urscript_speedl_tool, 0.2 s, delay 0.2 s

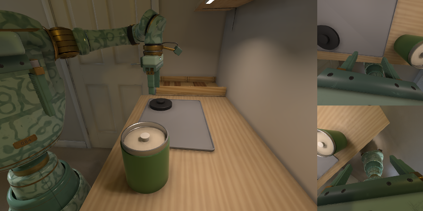R -230 115 174, 0 100 0, -56 0 -83, 110. L -19 185 527, 0 100 -1, -23 -1 -97, 69. Camera 392, -1 45 89, 100 2 0

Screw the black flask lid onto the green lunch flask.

speedl(in_tool([0.000, 0.000, 0.000, 0.00, 0.00, 0.00]), a=5) # right
rq_move(0) # right
speedl(in_tool([-0.013, -0.212, 0.101, 0.03, 0.01, -0.31]), a=5) # left
rq_move(94) # left
